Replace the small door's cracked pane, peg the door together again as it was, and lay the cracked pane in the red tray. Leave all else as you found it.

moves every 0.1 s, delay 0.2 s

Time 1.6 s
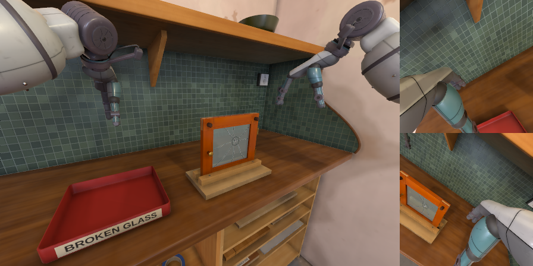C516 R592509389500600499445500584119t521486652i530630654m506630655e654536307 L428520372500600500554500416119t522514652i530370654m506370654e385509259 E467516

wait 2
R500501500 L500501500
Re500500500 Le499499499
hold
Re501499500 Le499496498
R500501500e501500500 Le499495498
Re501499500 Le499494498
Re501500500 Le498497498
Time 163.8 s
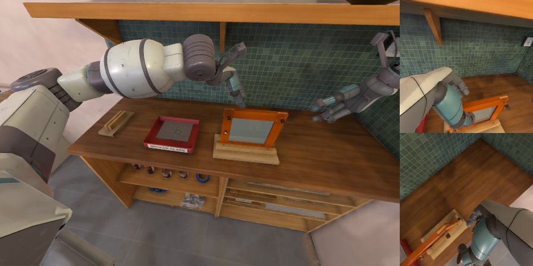C543 R601573355424564507563572528047t525516649i524606654m507559623e659564242 L540569374557582493487500401050t521477653i530407655m506407654e392549346 E522543

Rm500519500
hold
Rt499501500i500496501m500498499 Lt500501500i500498500m500499500
R499500501501499499500t500505501i500492501m500491499 L499501500500500501500t500505500i500495500m500495500
R498500502502497498500t500508501i500490501m500489500 L498500501501500503500t500508500i500492500m500492500
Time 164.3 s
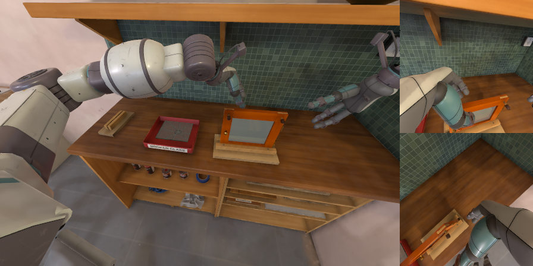C543 R601573355424564507563572528119t522487652i530630653m506629655e659564242 L540569374557582493487500401050t521477653i530407655m506407654e392549346 E522543

R497500503503495496500t500510501i500490500m500490500 L496500501503500506500t500510500i500490500m500490500
R496499504504493495500t500510500i500490500m500490500 L495500502504500509500t500511500i500489500m500490500
R494499506506491493500t500510500i500496500m500495500 L493501502506500512500t500509500m500492500
R493499507507489492500t500504500i500496500m500496500 L492500502507500514500
R492499508508487491500t500505500i500496500 L491501502507500516500
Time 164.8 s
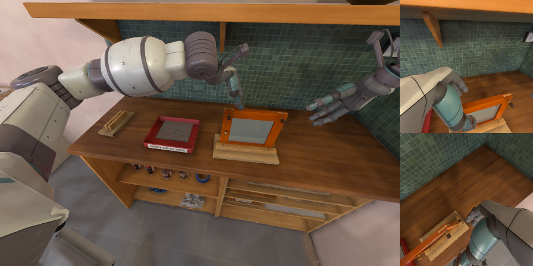C543 R600573356427569504565566538092t522500653i530613655m506612654e659564244 L538570374549587496487503401076t521490653i530393655m506394654e394546348 E522543

R491499508508487490500t500509500i500495500m500497500 L492501502507500515500e514484507
R491499508508487490500t500501500i501500500m500499500 L493501502507500513500
R491499507508487491500t500503500i500498500m500498500 L494501502506500511500
R491498507509487491500t500498500i500501500m500501500 L496501501503500508500
R491499507509487490500 L498500501502500505500
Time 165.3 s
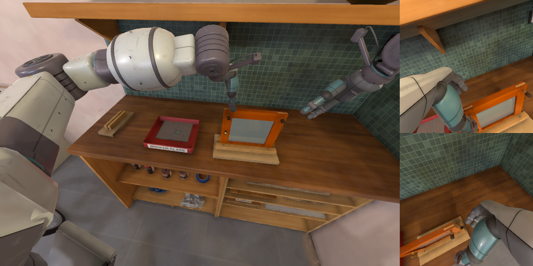C543 R596573359439579499563550559080t522509653i530609655m506609654e657563247 L532570376527596508486512402082t521493653i530391655m506391654e399541351 E522543

R491499507508487490500i500501500m500501500
R491499507508487491500e499497503 L499500500
R491499507508488491500e500497502
R491499507508488491500e500499502
R491500507508487491500
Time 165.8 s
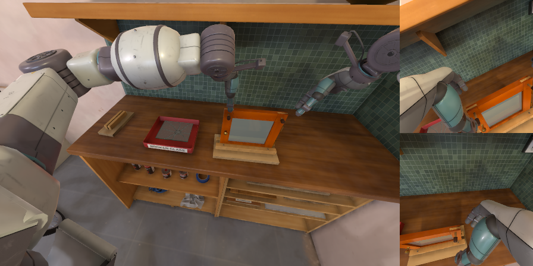C543 R592572363454589499553528580082t522507653i530610655m506610654e657563249 L531571376519598511484514402082t521493653i530391655m506391654e401539352 E522543

R492499507509487490500
R492499507509487490500
R491500506508487491500
R491500506508487491500
R492499506508488491500
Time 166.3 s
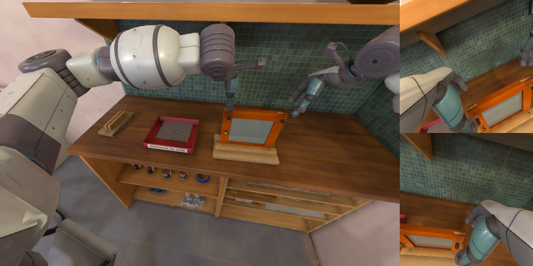C543 R588572367470595504535507594082t522507653i530610655m506610654e656562251 L531570376519598511484514402082t521493653i530391655m506391654e401539352 E522543

R493500505506490493500
R495500504505492495500
R496500503504494496500
R498500501502496497500
hold
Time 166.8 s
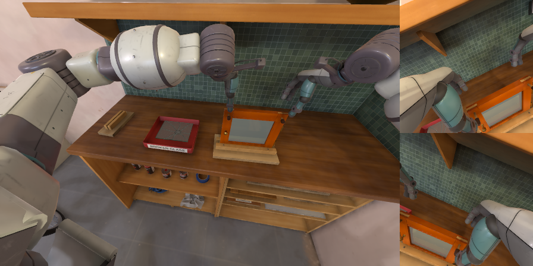C543 R584572370483598512514491599082t522507653i530610655m506610654e656563251 L531570376519598511484514402082t521493653i530391655m506391654e401539352 E522543

hold
R500503500 L501503500
R500507501 L501506501
R501512501 L502510501
R501516500 L502513502
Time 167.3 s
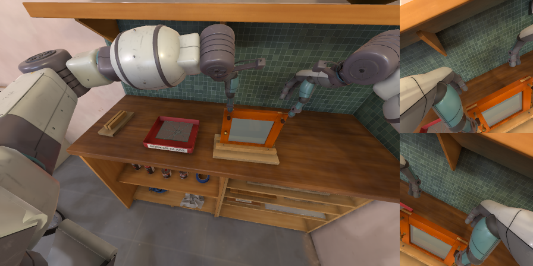C543 R584572371485598513511489599082t522507653i530610655m506610654e656564251 L531571376519598511484514402082t521493653i530391655m506391654e401539352 E522543

R501520500 L502517501499500500500
R500521500e501506493 L502518501e499506499
R500520500 L501518501e499505499
R500517499 L500517500
R500515499 L500519500
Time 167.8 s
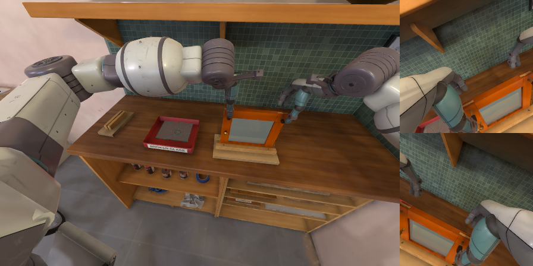C543 R584581371485598513511489599082t522507653i530610655m506610654e656567249 L532578377519598510484513402082t521493653i530391655m506391654e402543352 E522543

R500509500 L500515500
L500511500
L499508500
R500500500
hold
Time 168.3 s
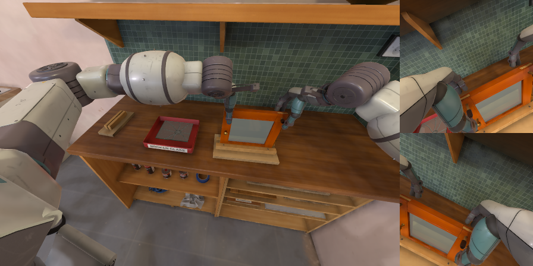C543 R584588371485598513511489599082t522507653i530610655m506610654e656570247 L532587377519598510484513402082t521493653i530391655m506391654e401547351 E522543

hold
Rt500503500i500497500m500497500 Lt500495500i500502500m500504500
Rt500505500i500496500m500495500 Lt500493500i500504500m500505500
Ri500496500m500495500 Lm500505500
Rt499504500i500496500m500495500 Lt500495500i500504500m500505500
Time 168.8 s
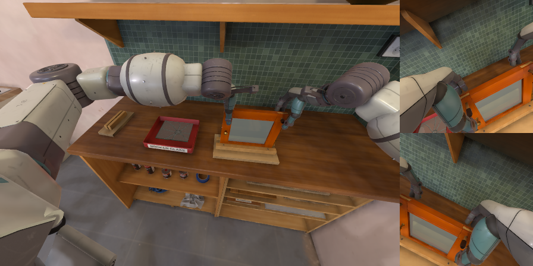C543 R584588371485598513511489599079t522508653i530608655m506608654e656570247 L532588377519598510484513402078t521491653i530392655m506393654e401547351 E522543

Rt499504500i500496500m500495500 Lt500496500i500504500m500505500
Rt500504500i500495500m500495500 Lt500496500i500504500m500505500
Rt500504500i500495500m500495500 Lt500496500i500505500m500505500
Rt500504500i500495500m500495500 Lt500501500i500504500m500505500
Rt500504500i500495500m500495500 Li500505500m500505500
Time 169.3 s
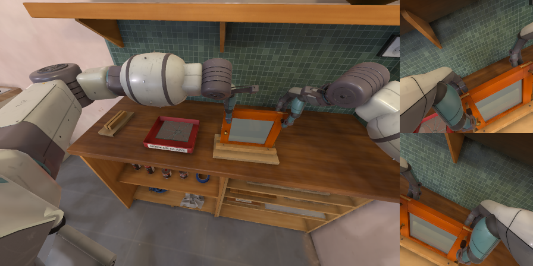C543 R584588371485598513511489599065t521515653i530601655m506600654e656570248 L532588377519598510484513402064t521484653i530399655m506401655e401547351 E522543

Rt500504500i500495500m500495500 Li500505500m500505500
Rt500499500i500495500m500495500 Li500506500m500505500
Rt500498500i500494500m500495500 Li500506500m500505500
Ri500494500m500495500 Li500506500m500505500
Ri500494500m500495500 Li500506500m500501500
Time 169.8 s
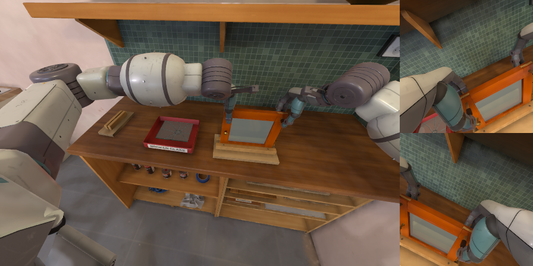C543 R584588371485598513511489599055t521516653i530592655m506591654e656570248 L532587377519598510484513402056t521485653i530408655m506409655e401547351 E522543

Ri500494500m500495500 Lt501493500i500504499m500501499
Rt500508499i500496499m500499499 Lt502476497i500513497m500506498
Rt502525497i500487497m500495498 Lt503458491i500525493m500513496
Rt503542490i500476492m500488496 Lt505447483i499533488m500517494
Rt505552483i500467488m500483494 Lt504451484i499534488m501517494
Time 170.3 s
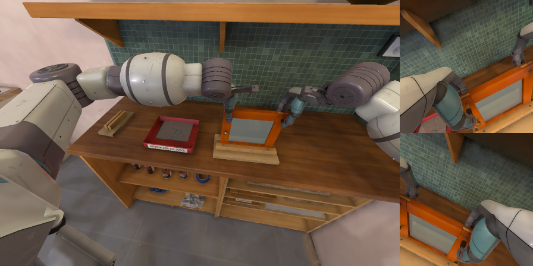C543 R584588371485598513511489599050t521517653i530587655m506588654e656570247 L532588377519598510484513402050t522482653i530411655m506411654e401547351 E522543

Ri499467488 L500500499t504455484i499539486m501522493
Rt504543483i499464486m501480493 Lt504456484m501520494
Rt504542483i499465486m501480493 Lt505457483
hold
Rt506544482i504468487m502483494 Lt505455482
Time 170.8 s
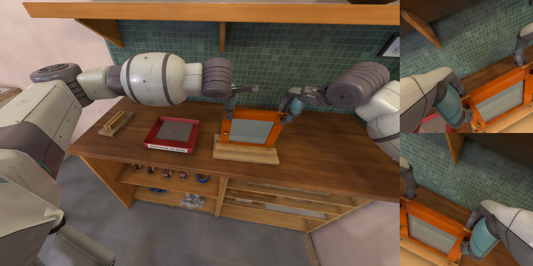C543 R584587371485598513510489599029t521531652i525581653m505581653e656570247 L532587377519598510484513402030t521470652i525419653m505420653e401547351 E522543

Ri503467486 Lm501515495
hold
hold
hold
Rt503544482i496467486 Lt504456482
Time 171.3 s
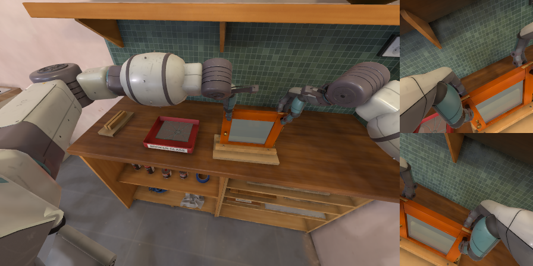C543 R584588371485598512511489599029t523531652i533580654m506580653e656570247 L532588377519598510484513402029t521470652i525420653m505420653e401547351 E522543

hold
hold
R500499499t502528492i500479493m500489496 L500499499t502472492i503520493m501509497
R501498499t501505499i501496499m500498499 L500498499t500495499i501504499m500502499
R501497499t501500500i501500500m501500500 L500497499t500501500i499500500m500499500
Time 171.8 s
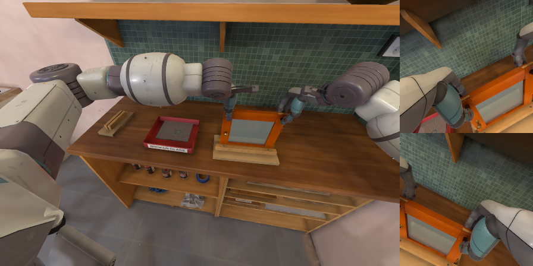C543 R584588371485598512511489599029t521531652i529580654m506581654e656570248 L532588377519598510484513402029t521470652i525420654m505420653e401547351 E522543

R500494499t501500500i501500500m501501500 L500495499i499499500
R500490499t501500500i501500500 L500490499t500500499
R499487499i501500500m500501500 L500486499i500500499m500499500
R500483499t500496499i500504499m500504499 L500482499t500504500i500497500m500496500e500489501
R500477500t499494500i500509500m500509500 L500478500t500506501i502491500m500491500e500487501
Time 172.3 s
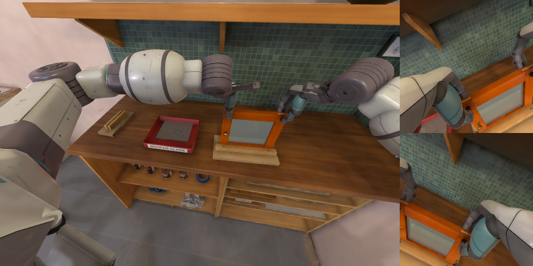C543 R584584371485598513511489599033t522529653i531583655m506583654e656568248 L532584377519598510484513402034t521472652i524417654m505418653e402546352 E522543

R500475500t499492500i499511500m500511500 L500476500t500507501i503488501m501488501e501488501
R500478500t499492501i499511501m500511501 L500478500t501508501i504488501m501488501e501490501
R500484500i499507500 L500484500500500500500e501492501
R500489500 L500489501t500503500i502497500
R500495500 L500495500i501499500
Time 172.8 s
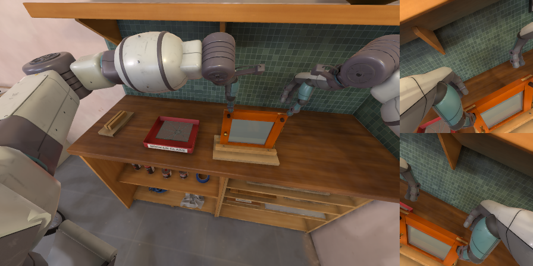C543 R584573371485598513511489599056t521519653i530596655m506596654e656564251 L532573377519598510484513402057t521481653i528404655m506404654e402540352 E522543

Ri500501500
hold
hold
R501500497t500499500i500501500m500502500 L498500498t500501500i500498500m500498500
R502499493t500495500i500505500m500505500 L496500494t500505500i500495500m500495500
R505499487t500492500i500508500m500508500 L492499488t500508500i500492500m500492500
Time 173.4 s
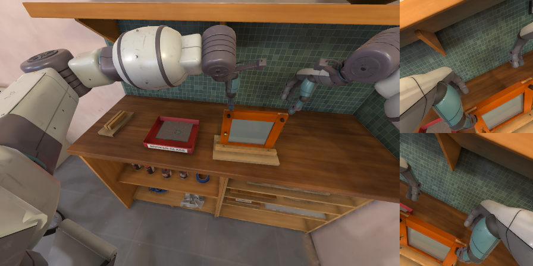C543 R584571371485598513511489599060t521517653i530598654m506598655e656563251 L532571377519598510484514402060t521482653i529402655m506402654e402539352 E522543

R507498481t500492500i500508500m500508500 L489498483t500508500i500492500m500492500
R509497474i500505500 L485497477
R511497468 L482497472t500503500e485496492
R512497466 L481497470e484494492
R512496467 L481496471
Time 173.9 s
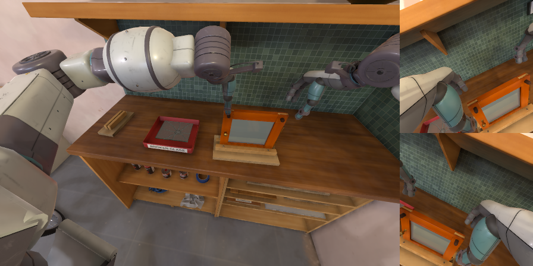C543 R587570363485598513511488599078t521509653i530607654m506607655e659562243 L527570370519598511485514402078t521491653i530392655m506393654e398539350 E522543

R510499472 L483498475
R508498479 L487498481
R506499487 L491499488
R504500492 L495500493
L498500497
